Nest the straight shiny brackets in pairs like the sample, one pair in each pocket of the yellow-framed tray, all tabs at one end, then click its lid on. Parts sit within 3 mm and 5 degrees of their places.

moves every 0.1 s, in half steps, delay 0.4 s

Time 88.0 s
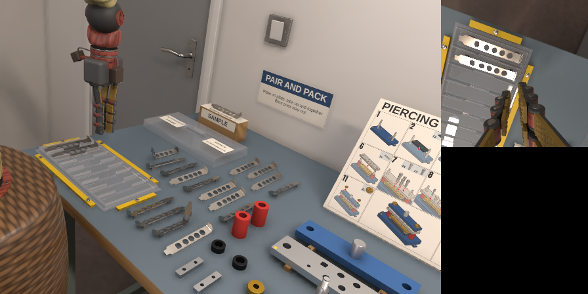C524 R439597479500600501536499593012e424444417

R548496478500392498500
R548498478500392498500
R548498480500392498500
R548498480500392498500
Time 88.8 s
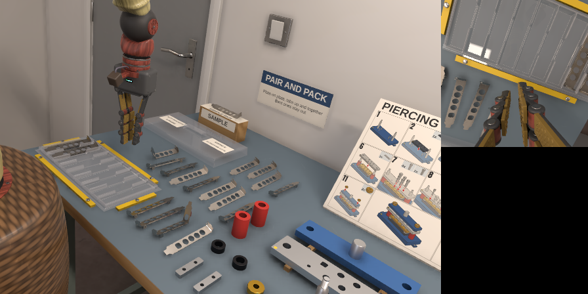C524 R461598470500600501403499524012e433444413

R520496490500452498500
R510496494500478498500
hold
hold
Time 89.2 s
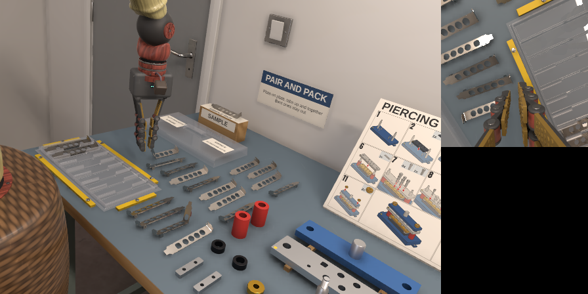C524 R471598466499600500414500450012e437445412

R500498498500500500500
Re506496510
hold
hold
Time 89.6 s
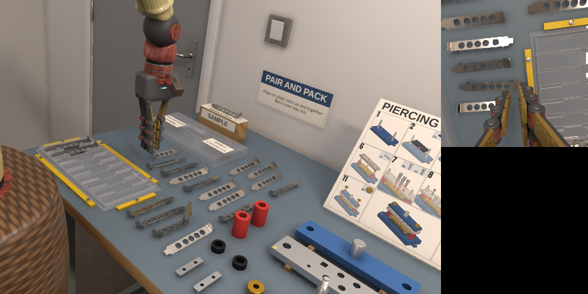C524 R474597465500600500427500432012e438445411

R496514494
R494534492
R496544492
R498540496
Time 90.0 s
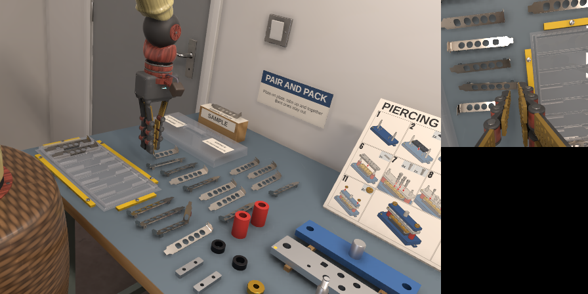C524 R474598465500600500427500432012e439445412

R498528496
R498514496
R500504496
hold
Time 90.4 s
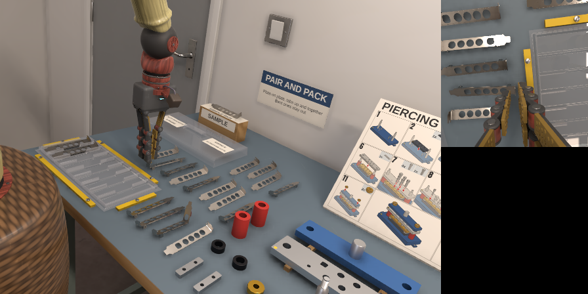C524 R473604464500600500427500432012e441448415

R500498498
R500498498500500500488
hold
hold
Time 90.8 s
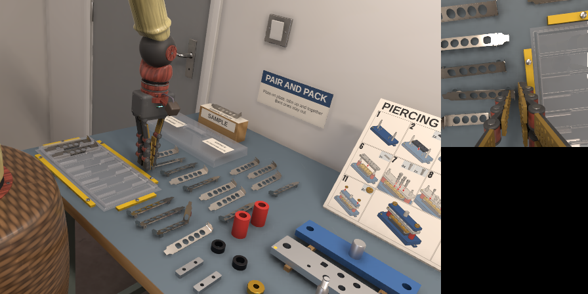C524 R473609464500600500427500432012e442450418

hold
hold
hold
hold
hold
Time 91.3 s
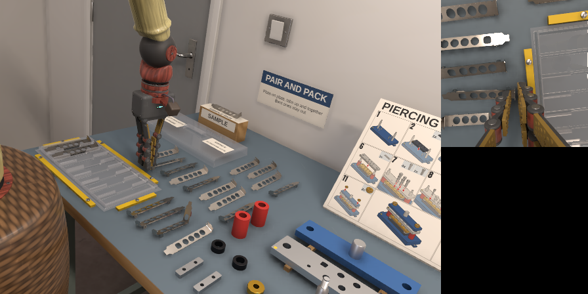C524 R473609464500600500427500432008e443450418

hold
hold
R500482498
R500466498502502500500
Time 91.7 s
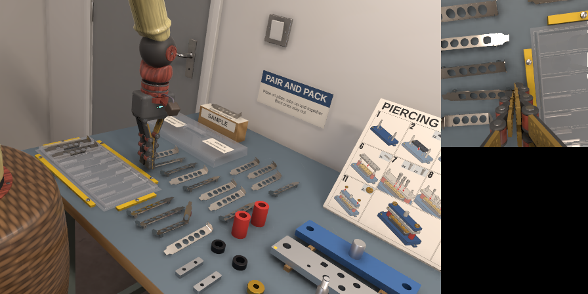C524 R473609464500600500427500432000e443450418

R496444498502510500500
R492432500500524500500
R482444504500552500500
R470470508500580500500
R464486512500598502500
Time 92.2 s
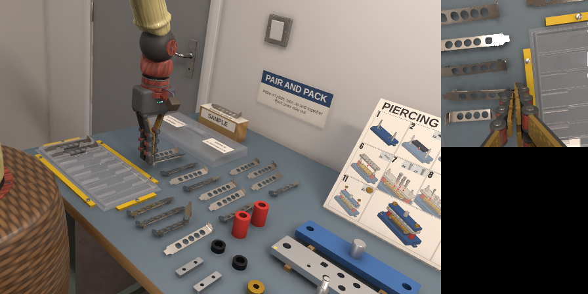C524 R473605464500600501426500433000e441448416

R462494512500608502500
R460496512500612502500
R460498510502612500500
R460496510502612500500
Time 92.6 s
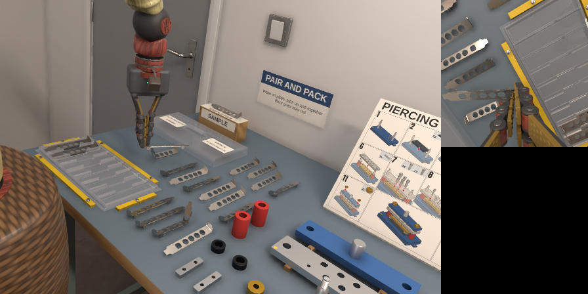C524 R468595465501600500404501473000e435443410

R458496510502612500500
R460496512502612502500
R460498512502612502500
R460498510500612502500
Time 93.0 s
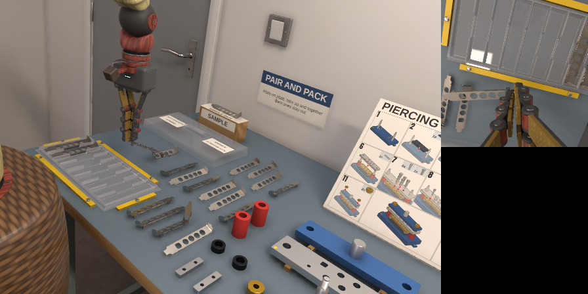C524 R459595469501600500415501552000e431442411

R460500510500612502500
R460510510502608500500
R464520510502600500500
R474526506502576500500
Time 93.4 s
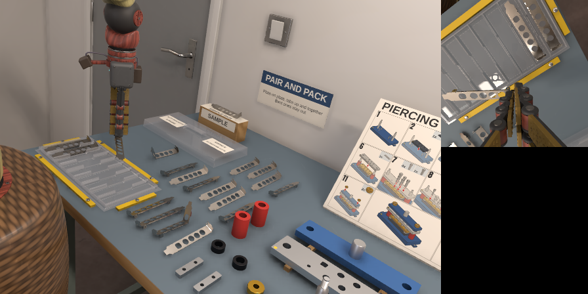C524 R450595472501600500482500598000e427442412

R484524502502550502500
R492514498500524502500
R498502498500508500500
hold
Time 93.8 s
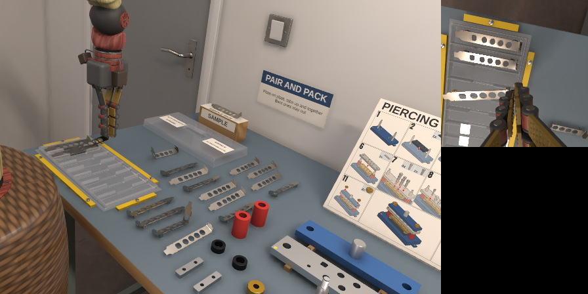C524 R442598475501600500555500584000e424444415

hold
R500506498504500500500
R500516498506500500500
R500522496
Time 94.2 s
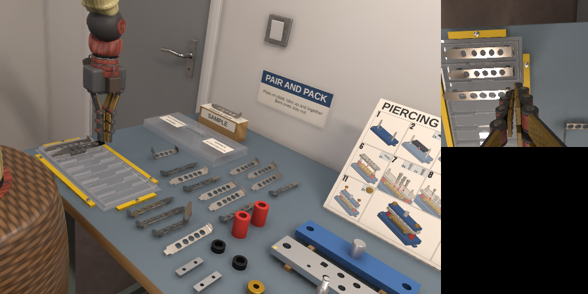C524 R441601475500600500568500573000e424446418

R500520496504500498500
R500512498
R500504498502500500510
R500500496500498500507
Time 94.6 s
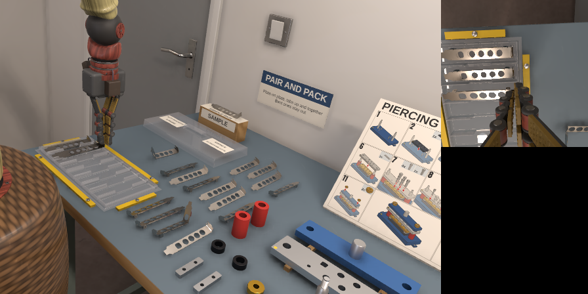C524 R441604475500600502568498573000e425446419

hold
R500498498500500500500
hold
hold
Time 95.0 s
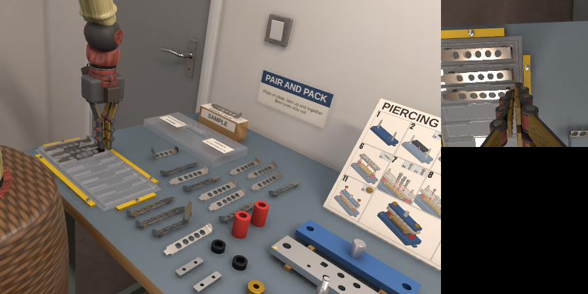C524 R441607475501600504568497574000e425448421

hold
hold
R500482496
R502466496500496500500
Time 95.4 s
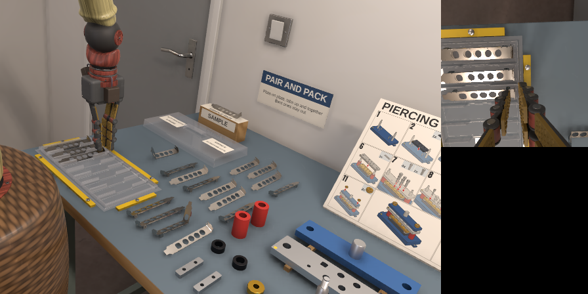C524 R441607475501600503567497574013e425448421

R508452494500482500500
R518450490500462500500
R532464484498434500500
R544484480498412500500
R548496480498402500500
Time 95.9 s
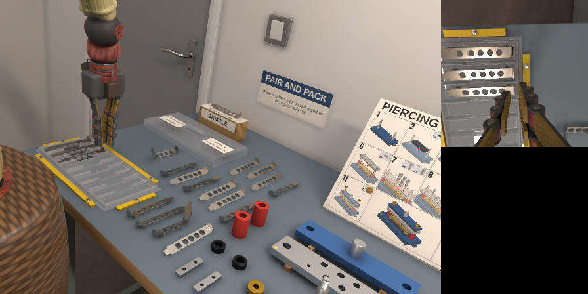C524 R441603475501600503565497576013e425446419

R548498480498396500500
R548496478498392498500
R550496476500390498500
R552496474500390498500
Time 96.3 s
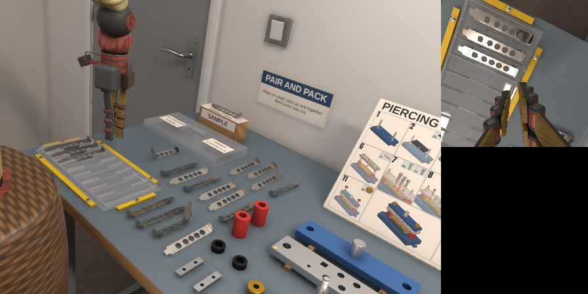C524 R448597472499600503518497598013e426443413

R552498474498390498500
R552498476498390498500
R552498478500390498500
R552496478502390498500
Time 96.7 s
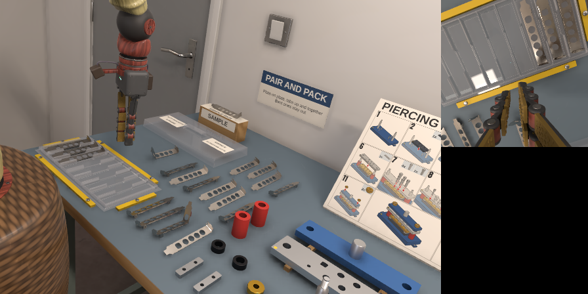C524 R459597467498600502442497581013e431443411

R550496476502390496500
R548496478500392496500
R546496480500396498500
R538498484500420498500
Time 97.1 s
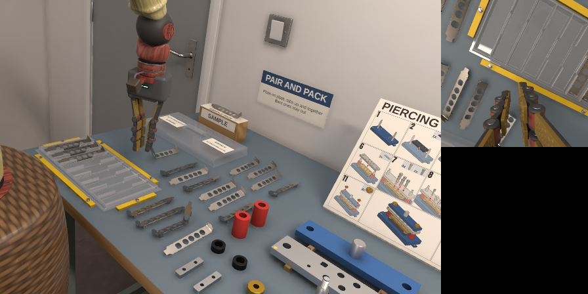C524 R470597462498600500401498513013e437444410

R526498488500448498500
R512498492500472498500
R502496496
R498496496500498500500
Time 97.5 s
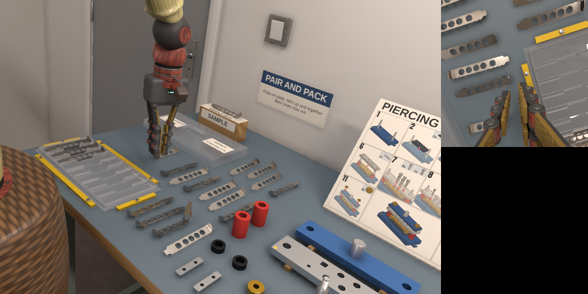C524 R480597458499600500416500446013e441445408

hold
hold
R500516498
R500534498
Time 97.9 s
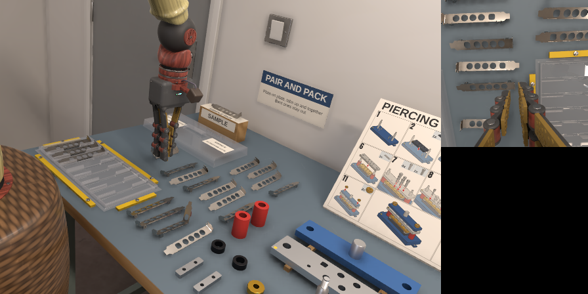C524 R483597457500600500432500427013e442445408

R500544498
R500540498
R500530496
R500516498
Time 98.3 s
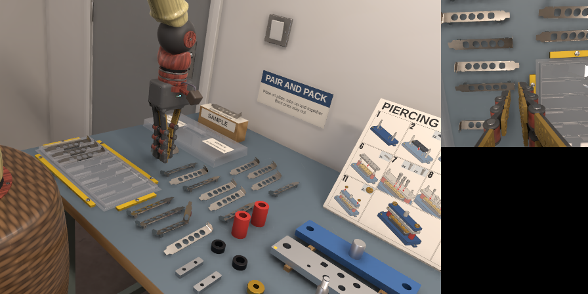C524 R483600457500600500432500427013e443445408

hold
hold
R500498498
R500498498500500500487
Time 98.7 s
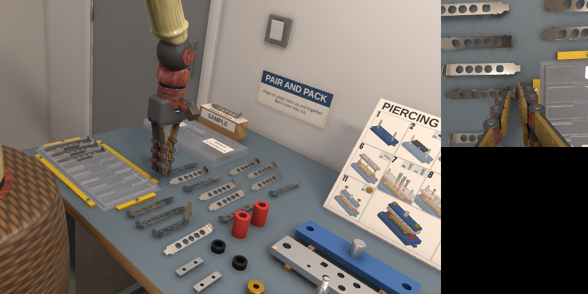C524 R483608457500600500432500427013e447450413

hold
hold
hold
hold
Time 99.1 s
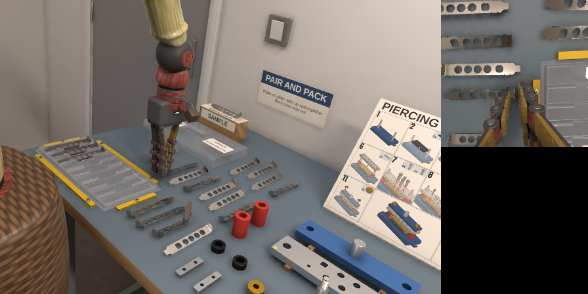C524 R483609457500600500432500427013e447451414

hold
hold
hold
R500484496
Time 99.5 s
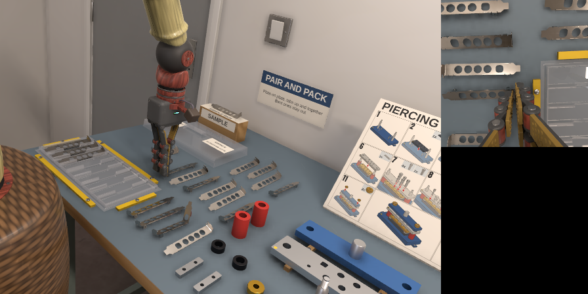C524 R483609457500600500432500427001e447451414

R500466498500502500500
R496444500500510500500
R488434500500524500500
R476446506500554500500
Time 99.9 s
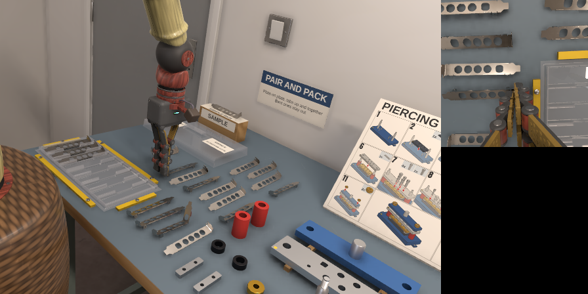C524 R483609457500600500432500427000e447451414

R462468512500582500500
R456486516500598500500
R452494518502606502500
R450498516502610502500
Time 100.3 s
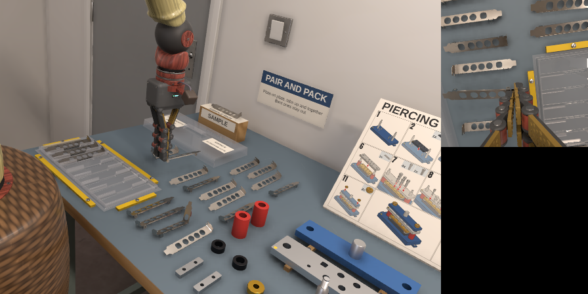C524 R482599458500600500426500433000e442445409

R450496516502610500500
R450496516502610500500
R452496516502610502500
R452498516502610502500
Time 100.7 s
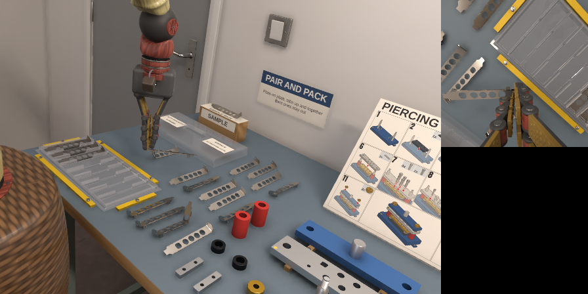C524 R471595462500600500400500506000e436443408

R450498516502610502500
R450496516502608502500
R450496516502608502500
R452504516500610500500
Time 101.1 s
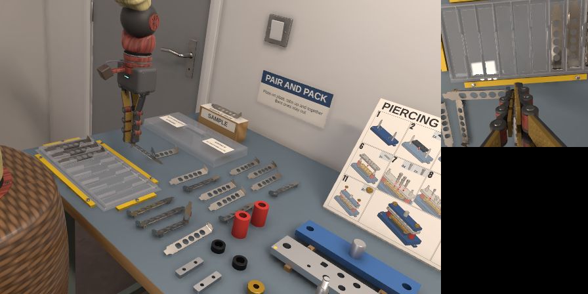C524 R461595466501600500436500577000e431442409

R452516514500608500500
R460522512502590502500
R472524508502564502500
R484518504502538502500
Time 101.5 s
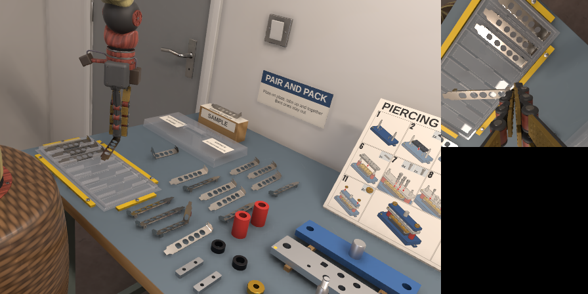C524 R450595471501600500512500599000e427442411

R494508500
hold
hold
hold
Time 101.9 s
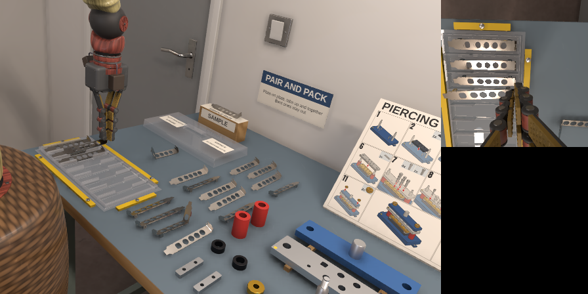C524 R442600474500600500565500576000e425445416

R496506500502500498500
R492514502506500496500
R492518502506498496500
R494516500504498498500
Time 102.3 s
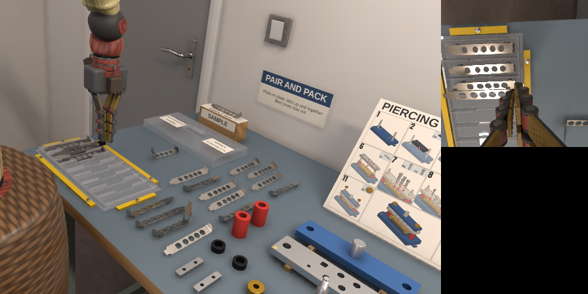C524 R442601474500600500568500574000e425445416

R498510498
R500504498502500500510
R500500496500500500507
R500498496
